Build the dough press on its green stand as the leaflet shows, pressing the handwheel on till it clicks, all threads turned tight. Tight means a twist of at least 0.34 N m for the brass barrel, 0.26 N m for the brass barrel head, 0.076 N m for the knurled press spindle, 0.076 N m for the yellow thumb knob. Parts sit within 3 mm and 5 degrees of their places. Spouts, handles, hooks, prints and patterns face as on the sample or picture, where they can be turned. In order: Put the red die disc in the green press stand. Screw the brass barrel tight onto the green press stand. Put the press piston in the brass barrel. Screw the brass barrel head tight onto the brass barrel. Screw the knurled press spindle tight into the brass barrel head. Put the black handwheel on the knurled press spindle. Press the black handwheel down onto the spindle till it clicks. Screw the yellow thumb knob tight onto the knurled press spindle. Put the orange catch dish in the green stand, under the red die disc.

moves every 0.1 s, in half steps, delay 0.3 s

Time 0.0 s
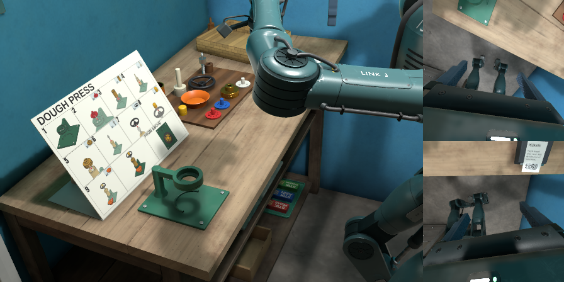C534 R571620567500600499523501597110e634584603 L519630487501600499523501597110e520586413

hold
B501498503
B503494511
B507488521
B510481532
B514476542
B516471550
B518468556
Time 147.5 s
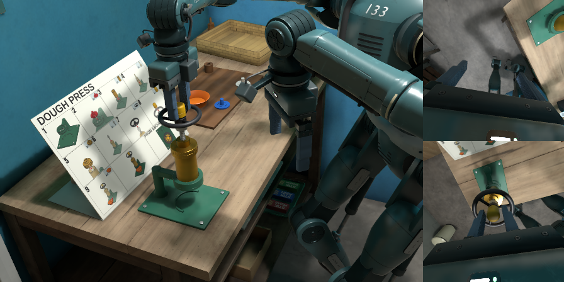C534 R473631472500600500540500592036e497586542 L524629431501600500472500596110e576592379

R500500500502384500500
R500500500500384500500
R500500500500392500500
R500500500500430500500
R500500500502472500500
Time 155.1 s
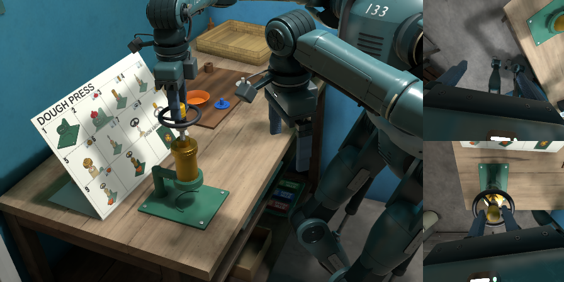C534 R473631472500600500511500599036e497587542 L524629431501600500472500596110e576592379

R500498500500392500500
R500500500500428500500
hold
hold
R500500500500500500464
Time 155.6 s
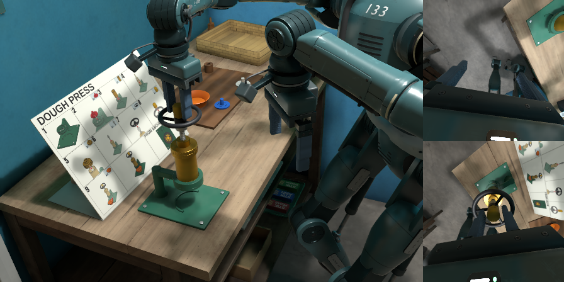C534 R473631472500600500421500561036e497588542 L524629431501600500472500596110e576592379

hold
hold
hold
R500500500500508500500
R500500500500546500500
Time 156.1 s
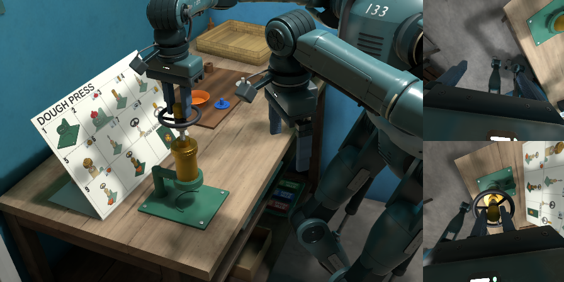C534 R473631472500600500414500550026e497588542 L524629431501600500472500596110e576592379

R500500500500590500500
R500500500500612500500
R500500500500616500500
R500500500498616500500
R500500500498618500500
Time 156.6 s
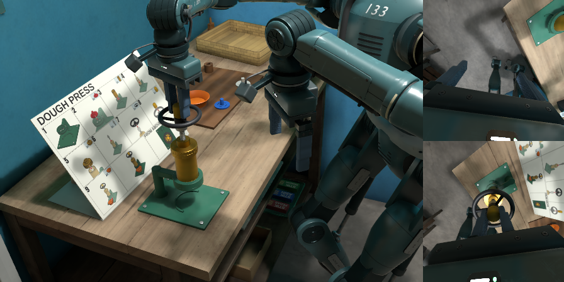C534 R473631472500600500433500575025e497588542 L524629431501600500472500596110e576592379

R500500500498618500500
R500500500498616500500
R500500500498616502500e502486504
R500500500498618502500
R500500500498618502500
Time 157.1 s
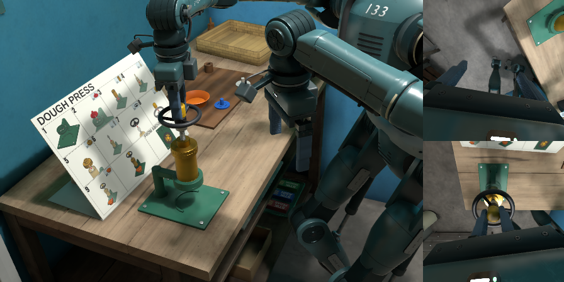C534 R473631472500600500530499595025e497587542 L524630430501600500472500596110e576592379

R500500500498618500500
R500500500498616502500
R500500500500616502500
R500500500500618502500
R500500500500618502500
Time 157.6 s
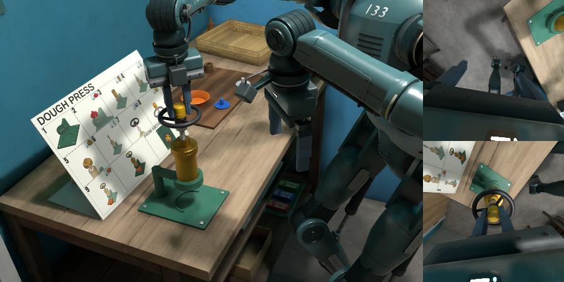C534 R473631472501600500598499522025e498585542 L524629430501600500472500596110e576592379

R500500500500616502500
R500500500500616502500
R500500500500618502500
R500500500500618502500
R500500500500618500500
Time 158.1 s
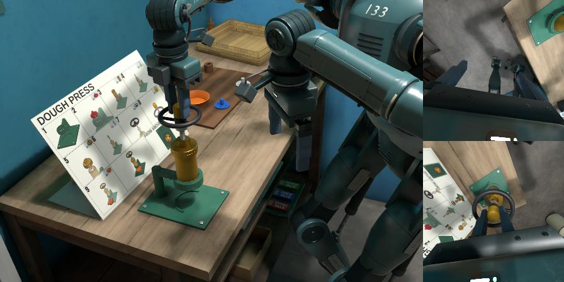C534 R473631472501600500568500427025e498584542 L524629431501600500472500596110e576592379

R500500500500616500500
R500500500500616500500
R500500500498618502500
R500500500498618502500
R500500500498618500500
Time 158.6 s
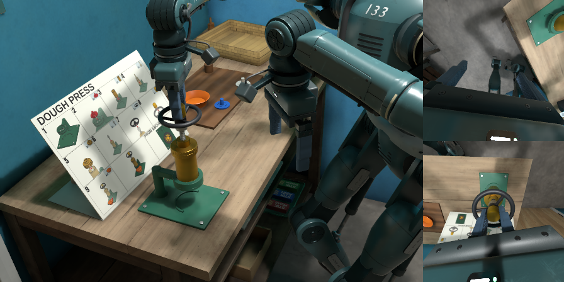C534 R473631472500600500471500404025e498582542 L524629431501600500472500596110e576592379

R500500500498616500500e504482498
R500500500498608500500
R500500500500570502500
R500500500500528502500
R500500500500506500500
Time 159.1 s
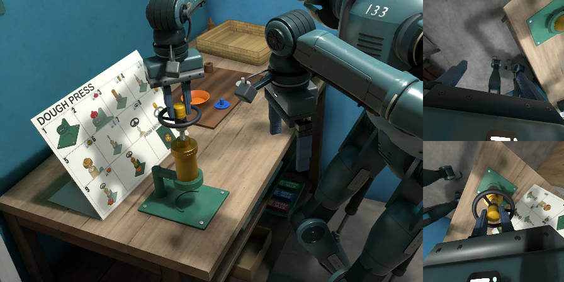C534 R473632472500600500403500477025e499579542 L524629431501600500472500596110e576592379

hold
hold
R500500500500500502511
hold
hold
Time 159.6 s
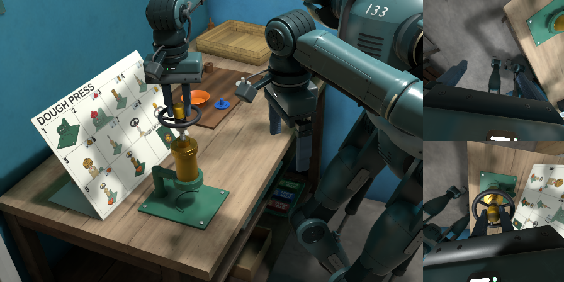C534 R473632472501600500400500508025e499578542 L524630431501600500472500596110e576592379

hold
R500500500500492500500
R500500500500452500500
R500500500500410498500
R500500500502388500500
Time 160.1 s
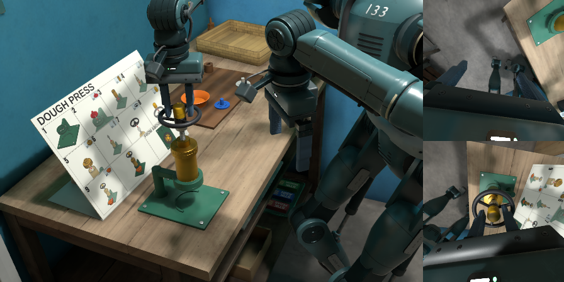C534 R473632472500600500400500508036e500578542 L524629431501600500472500596110e576592379

R500500500502384500500
R500500500502384500500
R500500500500384500500
R500500500500384500500
R500500500500384500500
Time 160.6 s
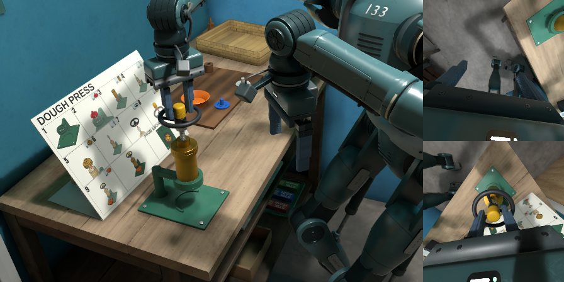C534 R473632472500600500420500439036e499580542 L524629431501600500472500596110e576592379

R500500500502384500500
R500500500502382500500
R500500500502382500500
R500500500500382500500
R500500500500384500500
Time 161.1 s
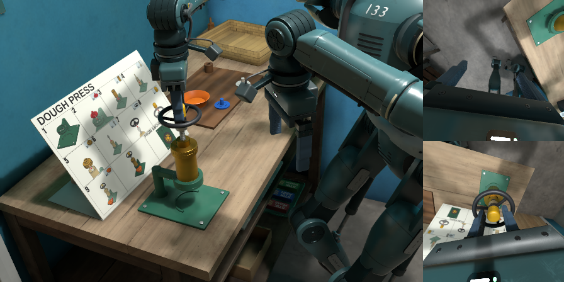C534 R473631472500600500511500401036e498582543 L524629431501600500472500596110e576592379

R500502500502384500500
R500500500502384500500
R500500498500382500500
R500500500500382498500
R500502500502384498500
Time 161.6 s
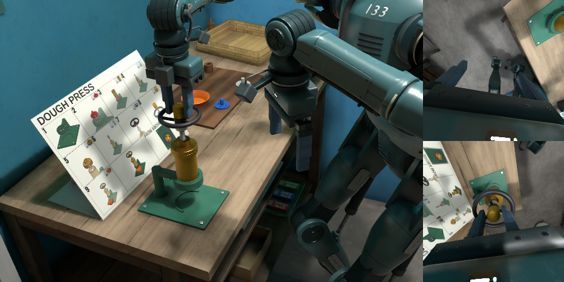C534 R473632472500600500592500460036e498584543 L524629431501600500472500596110e576592379

R500500500502384500500
R500500500500384500500
R500500502500382500500
R500500500500382500500
R500500500502382500500
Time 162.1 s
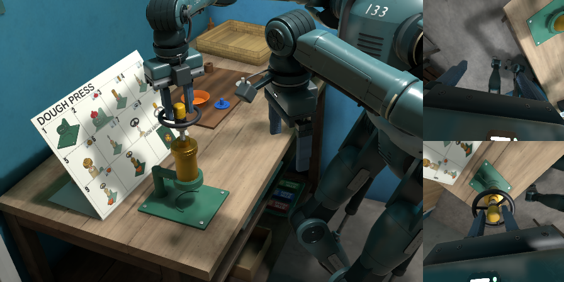C534 R473632472500600500581500559036e497586542 L524629431501600500472500596110e576592379

R500500500502384500500
R500500500502384500500
R500500500500384500500
R500500500500382500500
R500500500500390500500
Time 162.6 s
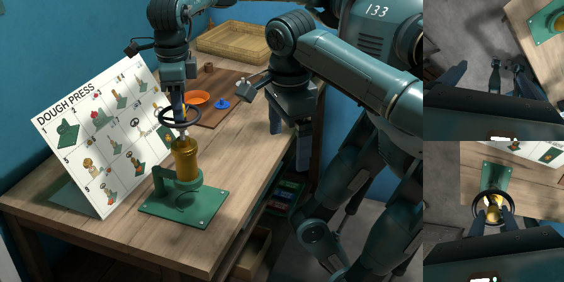C534 R473631472500600500490500600036e497587542 L524629431501600500472500596110e576592379

R500500500502430500500
R500500500502472500500
hold
R500500500500500500464
hold
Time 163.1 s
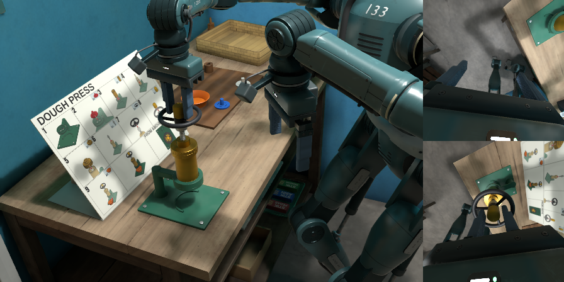C534 R473632472500600500415500553036e497588542 L524629431501600500472500596110e576592379

hold
hold
hold
hold
R500500500500508500500
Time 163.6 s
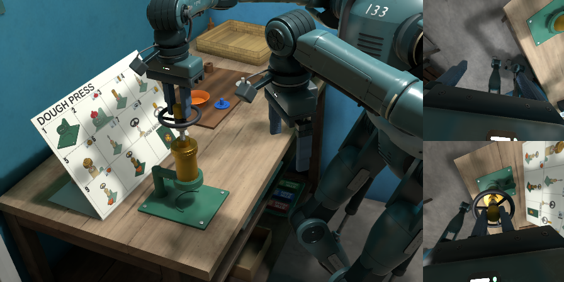C534 R473632472500600500414500550025e497588542 L524629431501600500472500596110e576592379

R500500500500546500500
R500500500500588500500
R500500500498612500500
R500500500498616500500
R500500500498618500500
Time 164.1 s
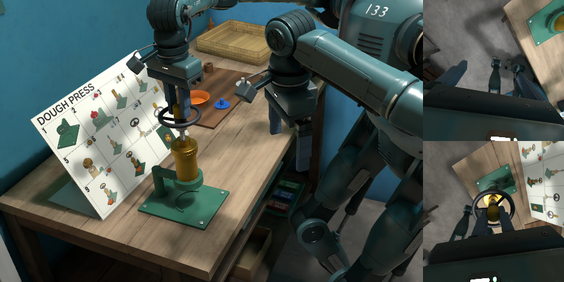C534 R473632472500600500426500568025e497588542 L524629431501600500472500596110e576592379

R500500500498618500500
R500500500498618500500
R500500500498616502500
R500500500498616502500
R500500500498618502500
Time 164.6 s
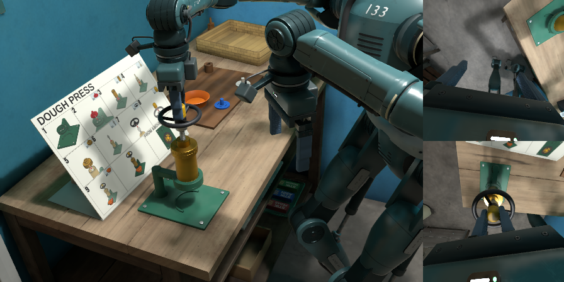C534 R473632472500600500521500598025e497588542 L524630430501600500472500596110e576592379

R500500500498618500500e502486504
R500500500498616502500
R500500500500616502500
R500500500500616502500
R500500500500618502500
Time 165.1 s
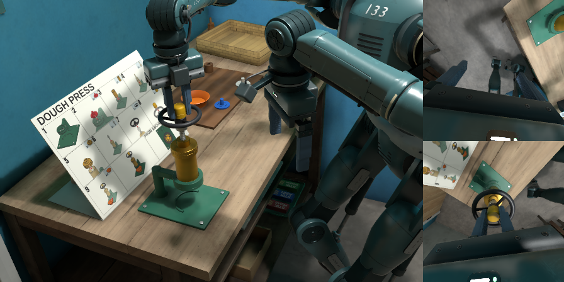C534 R473632472501600500595499532025e497586542 L524630431501600500472500596110e576592379

R500500500500618502500
R500500500500616502500
R500500500500616502500
R500500500500618502500
R500500500500618502500
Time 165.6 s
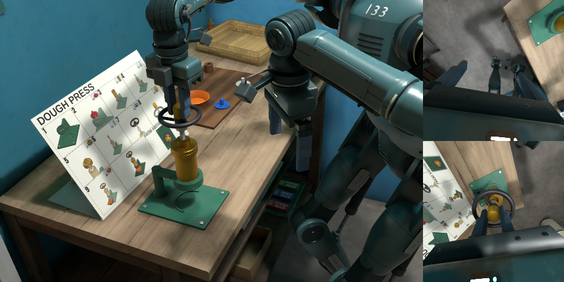C534 R473632472501600500575500434025e498584542 L524629431501600500472500596110e576592379

R500500500500616500500
R500500500500616500500
R500500500500618500500
R500500500498618502500
R500500500498616502500
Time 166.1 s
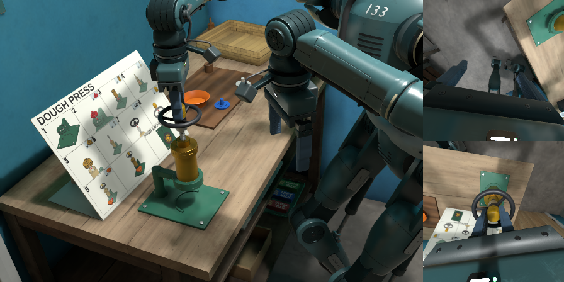C534 R473632472500600500482500402025e498582542 L524629431501600500472500596110e576592379

R500500500498618500500
R500500500500618500500
R500500500500612500500
R500500500500574500500
R500500500498532500500
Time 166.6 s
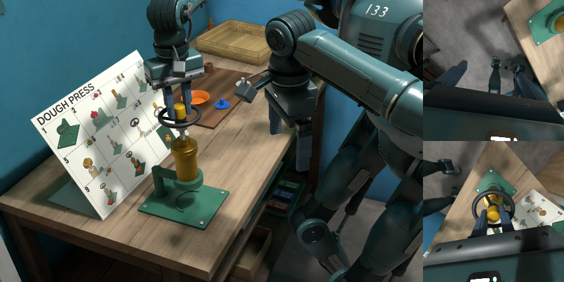C534 R473632472500600500406500465025e499580542 L524629430501600500472500596110e576592379

hold
hold
R500500500500502500515
hold
hold
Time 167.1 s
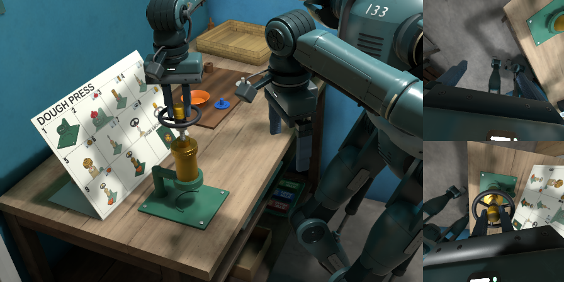C534 R473632472500600500400500507025e499579542 L524629431501600500472500596110e576592379

hold
R500498500
R500484500
R500466500
R500454500
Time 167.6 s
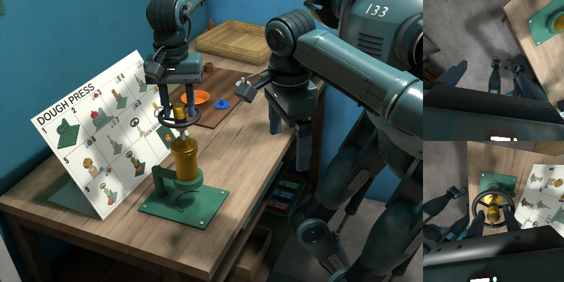C534 R473632472500600500400500508040e499579542 L524629431501600500472500596110e576592379

R500450502500496500500
R500458516496482500500
R502472532494466500540
R501488550490452500540
R501500560486438498540
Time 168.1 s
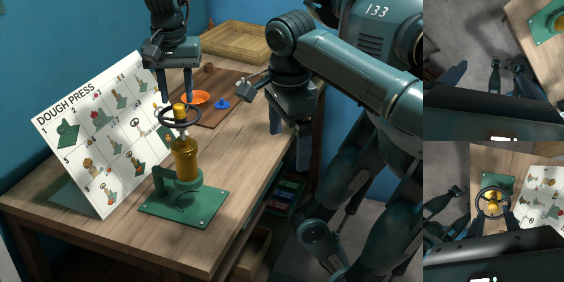C534 R473622472500600500400500506040e500575542 L524629430501600500472500596110e576592379

R503510578484422494540
R505516590482410490540
R507522598482404486538
R509526600486402484500
R509528602490402482500
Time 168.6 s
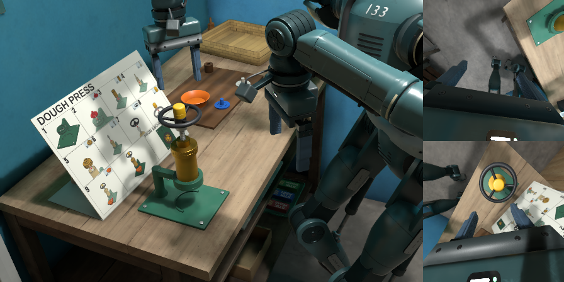C534 R474621488506599489411500454076e497577560 L524630430501600500472500596110e576592379

R509526604492402480500
R509526608494402476500e506516536
R507526608498400476500e510480524
R505524610502400478500e514454516
R502522612506402478500e516444508
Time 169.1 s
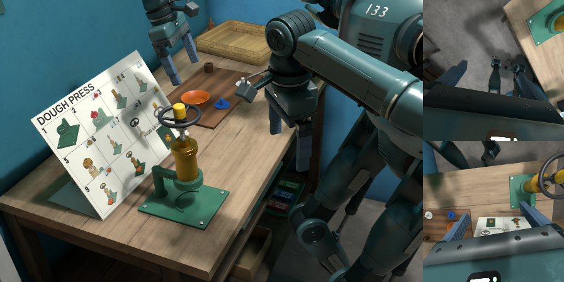C534 R476627514531595493478500402110e497588580 L524629431501600500472500596110e576592379

R500522614510402480500e516442502
R496522614514402482500e516456508
R494522614518400484500e514480522
R490524614520400486500e515498540
R489524610520402490500e523498554
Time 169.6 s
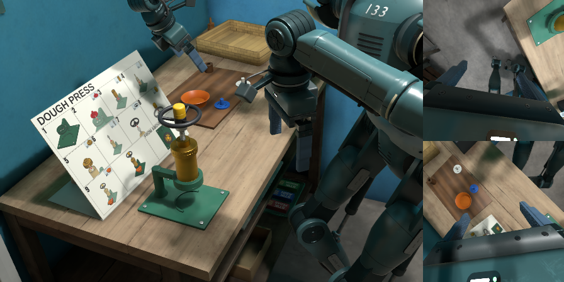C534 R476634543539587531561500421110e500578585 L524630431501600500472500596110e576592379

R487526608522402492500
R485536604524402496500
R483550598524406500500
R483564582518420504500e545540581
R487574562514436504500e541566575
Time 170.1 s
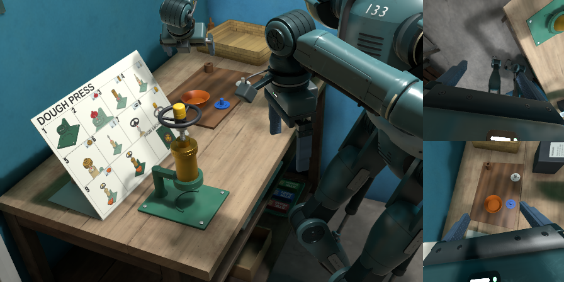C534 R474640572502575566600500497110e506576596 L524629430501600500472500596110e576592379

R491586540510456504500e527578554
R496592528506470504500e518574534
R496592514504484504500e502568512
R498588506e490558496
R498572500e484540488
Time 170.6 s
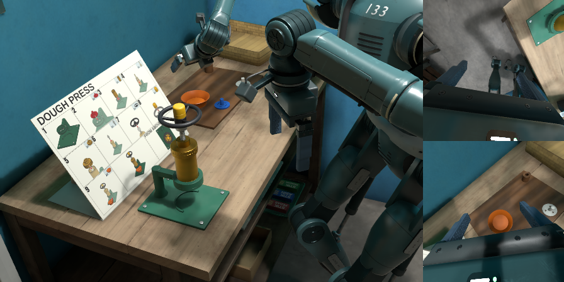C534 R471660589460565565585499553110e516588615 L524629431501600500472500596110e576592379

R498548500e486518488
R500522500
R502508500
hold
hold
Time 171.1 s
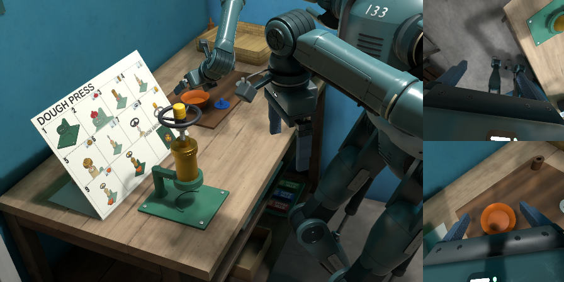C534 R470678590456564564582500557110e514600615 L524629431501600500472500596110e576592379

hold
R502514502
R502528502
R502538502
R500538500
R502534500
R500526500
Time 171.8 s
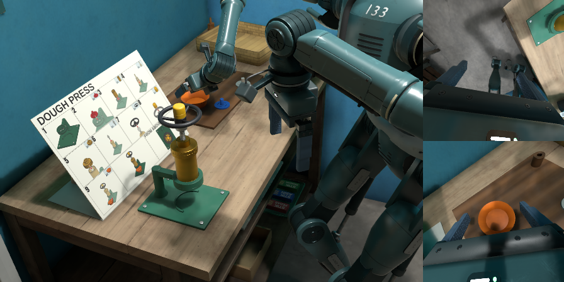C534 R471681591457564563582500557110e513602614 L524629431501600500472500596110e576592379

R500514500
hold
hold
R500498500498498500496
hold
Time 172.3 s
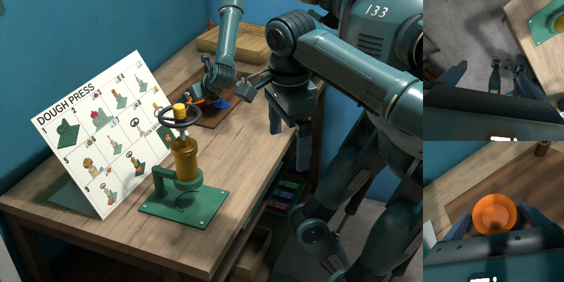C534 R471688591457564564582500557110e511605611 L524629431501600500472500596110e576592379

R500500500500500500496
R500502500502500500496
R500500500500500500496
R500500500500500500496
R500500500500500500496
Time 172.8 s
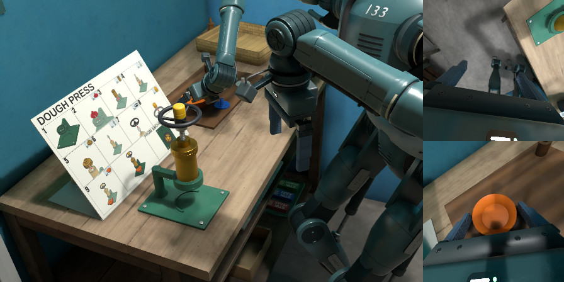C534 R471688591456564563582500557103e512605612 L524629431501600500472500596110e576592379

R500500500500500500496
R500500500500500500496
R500500500500500500496
R500500500500500500496
hold
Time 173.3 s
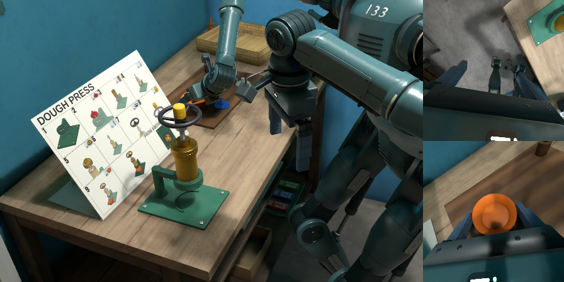C534 R471688590456564563582500557094e511605612 L524630431501600500472500596110e576592379

R500500500500500500496
R500500500500500500505
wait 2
R500482500 L504500482
R502462496 L511500460
R516442474500494500500 L519500436
R531438446500486500500 L523500424
R549452419500478500500 L521500430
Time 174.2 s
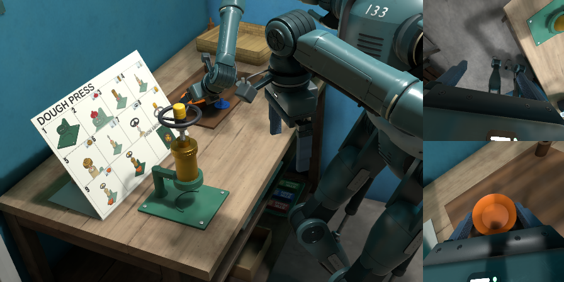C534 R471687591456564563582500557090e512605612 L525629429501600500472501596110e577592379

R561474399500472500500 L515500450
R568492389500470500500e447510425 L506500476
R568500385500468500500 L502500492
R566506383500468498500
R562508381500468498500e450530375
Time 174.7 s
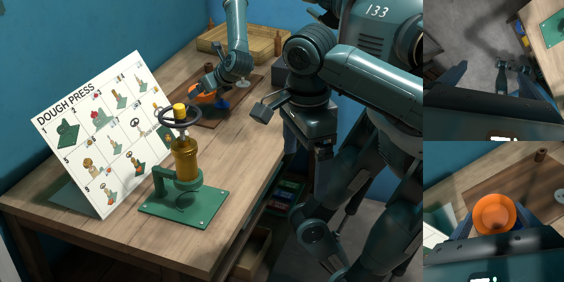C534 R480675575447564555573500569090e510602610 L529629414501600500472500596110e590595376

R558508375500468500500e450506345
R552506373500466500500e462476321
R546506371500466500500e485464314
R540506369500466500500e506466326
R534508366500466498500e520480358
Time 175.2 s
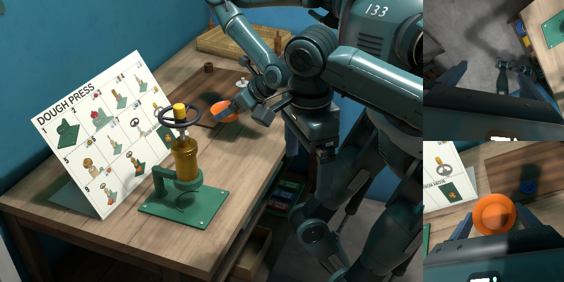C534 R497676545434564538550500587090e496606579 L530629413501600500472500596110e591595375

R528506364498466498500
R524508362498466498500
R518508364500466500500
R512508366500466500500
R504510376498470500500e527512450 Le500502500
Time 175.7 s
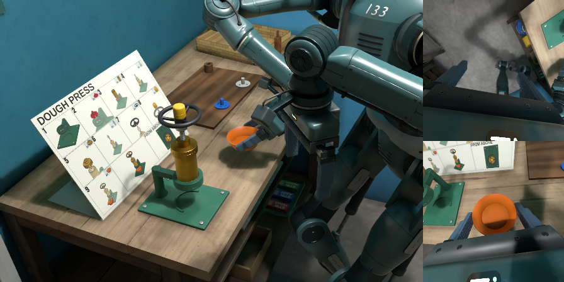C534 R506677511425564517522500597090e497601539 L530629413501600500472500596110e591595375

R481516400498476500500e514514474
R459522429500482500500e504512492 Le502494500
R452522463
R458518487
R474512500
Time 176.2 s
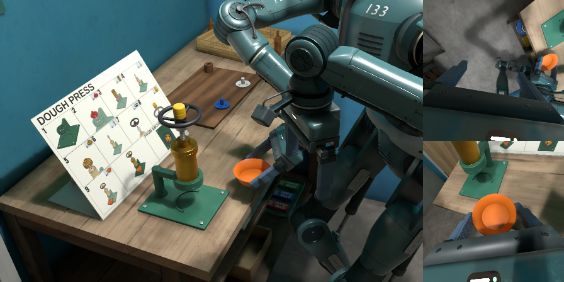C534 R508680479424564497496500600090e504603523 L530629413501600500472500596110e591595375

hold
hold
hold
hold
R484500498
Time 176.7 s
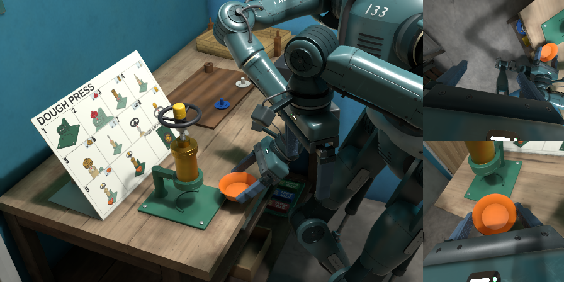C534 R500684474424565494492500600090e504604524 L530629413501600500472500596110e591594375

R466502498
R452504495
R446506495
R444506495
R444506495
R444504495
